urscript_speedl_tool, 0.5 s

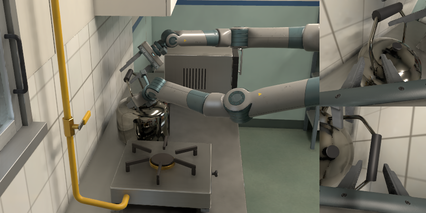R -159 703 1907, -77 59 -24, -62 -78 8, 58. L -121 784 1781, -41 55 73, 75 -25 61, 46. Camera 1845, -1 41 91, 100 1 0

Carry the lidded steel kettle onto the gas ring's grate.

speedl(in_tool([0.002, 0.000, -0.001, 0.00, 0.00, 0.00]), a=5) # right
rq_move(219) # right
speedl(in_tool([0.000, 0.001, 0.000, 0.00, 0.00, 0.00]), a=5) # left
rq_move(243) # left
